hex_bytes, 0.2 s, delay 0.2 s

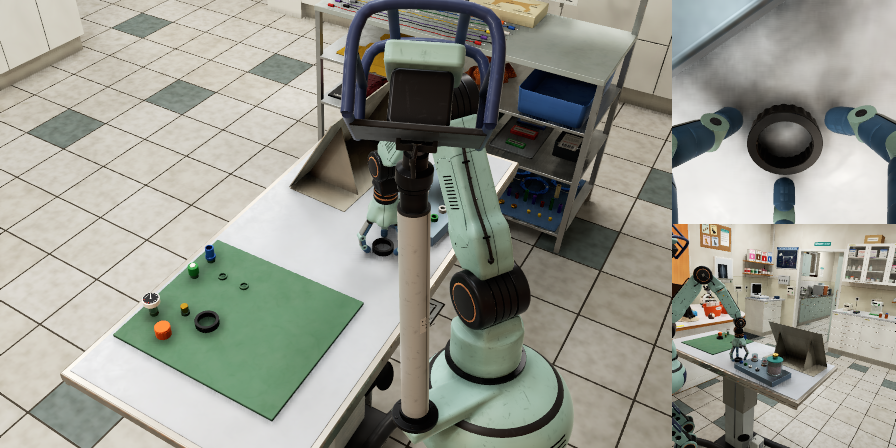R 118 1206 1352, 0 100 0, -13 0 -99, 68, tips 0 -42 146, 36 21 146, -37 21 146. Base. Camera 1225, 0 64 76, 100 0 0

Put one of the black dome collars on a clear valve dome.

80680480480080080090380084A7FF7C77E48008377D7800800800800
